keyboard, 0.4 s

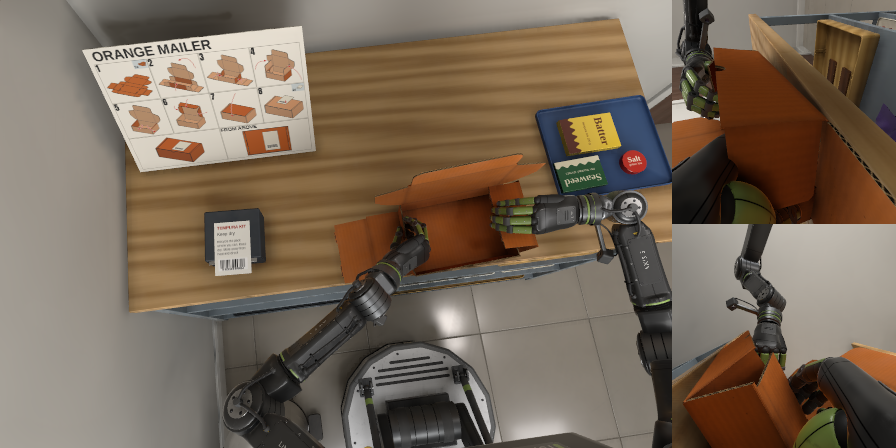R 373 945 248, -67 70 25, -74 -57 -37, 71, tips 15 -1 125, 20 86 125, 4 84 125, -12 85 122, -26 82 111. L 163 992 233, -7 58 81, -99 4 -12, 0, tips 16 -39 124, 25 -51 125, 5 -51 125, -13 -54 120, -28 -48 109. Base. Camera 1026, 1 97 24, 100 -1 0

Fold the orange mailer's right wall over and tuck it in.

R> a1 r12 w1 k5 q2 j6 x3 thumb 0 -31 1 index 0 15 1 middle 0 8 1 ring 0 6 0 little 1 2 0
